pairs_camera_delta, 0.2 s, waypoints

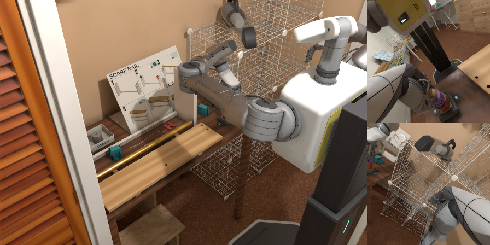R 646 -279 1711, 1 78 63, -63 -48 61, 104, tips 9 -10 133, 25 112 135, 7 113 135, -11 113 131. L 211 -103 1693, 2 78 63, -68 -45 58, 19, tips 16 -33 134, 25 -70 136, 6 -67 135, -11 -63 132. Base. Camera 1107, -1 -78 -63

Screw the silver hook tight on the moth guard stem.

R: position x=-1 y=+0 z=-1 | L: position x=-3 y=+2 z=+0 rotation rx=-0.1 ry=+0.2 rz=+0.8 grip=-15 thumb thumb_x=-1 thumb_y=-4 thumb_z=-1 index index_x=-1 index_y=+6 index_z=-1 middle middle_x=+0 middle_y=+1 middle_z=+0 ring ring_x=+0 ring_y=+0 ring_z=+0 | base forward=+0 left=+0 turn_left=+0.0
